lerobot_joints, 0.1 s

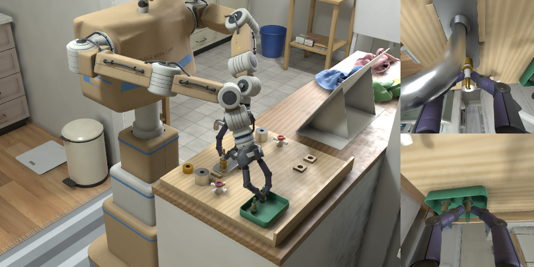R joints 88 -11 -111 24 -58 -7 50, 642 -139 71, 52 -10 -85, 20 98 0, 8, tips 0 -12 145, 0 13 146. L joints 103 -13 -125 57 -35 37 -9, 447 -75 91, -6 -40 -91, 99 -14 0, 8, tips 0 13 145, 0 -11 146. Torso joints 545. Base. Camera 1218 -1111 960, -55 65 -52, 76 65 0
{"right_j1.pos": 88.3, "right_j2.pos": -10.7, "right_j3.pos": -110.6, "right_j4.pos": 24.1, "right_j5.pos": -58.2, "right_j6.pos": -7.4, "right_j7.pos": 50.3, "right_grip.pos": 7, "right_thumb_x.pos": 0.0, "right_thumb_y.pos": -11.9, "right_thumb_z.pos": 145.5, "right_index_x.pos": 0.0, "right_index_y.pos": 12.9, "right_index_z.pos": 146.3, "left_j1.pos": 102.7, "left_j2.pos": -13.1, "left_j3.pos": -125.2, "left_j4.pos": 56.7, "left_j5.pos": -35.3, "left_j6.pos": 36.8, "left_j7.pos": -9.4, "left_grip.pos": 6, "left_thumb_x.pos": 0.0, "left_thumb_y.pos": 13.3, "left_thumb_z.pos": 145.3, "left_index_x.pos": 0.0, "left_index_y.pos": -11.4, "left_index_z.pos": 146.2, "t1.pos": 545.5, "forward.pos": 0.0, "left.pos": 0.0, "turn_left.pos": 0.0}

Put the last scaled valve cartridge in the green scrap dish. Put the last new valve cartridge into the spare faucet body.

{"right_j1.pos": 87.2, "right_j2.pos": -11.3, "right_j3.pos": -111.1, "right_j4.pos": 22.7, "right_j5.pos": -57.2, "right_j6.pos": -7.2, "right_j7.pos": 49.8, "right_grip.pos": 0, "right_thumb_x.pos": 0.0, "right_thumb_y.pos": 0.4, "right_thumb_z.pos": 140.0, "right_index_x.pos": 0.0, "right_index_y.pos": -6.0, "right_index_z.pos": 138.0, "left_j1.pos": 101.8, "left_j2.pos": -13.3, "left_j3.pos": -125.6, "left_j4.pos": 56.2, "left_j5.pos": -35.1, "left_j6.pos": 36.4, "left_j7.pos": -9.6, "left_grip.pos": 0, "left_thumb_x.pos": 0.0, "left_thumb_y.pos": 0.9, "left_thumb_z.pos": 139.7, "left_index_x.pos": 0.0, "left_index_y.pos": 6.2, "left_index_z.pos": 137.7, "t1.pos": 545.5, "forward.pos": 0.0, "left.pos": 0.0, "turn_left.pos": 0.0}
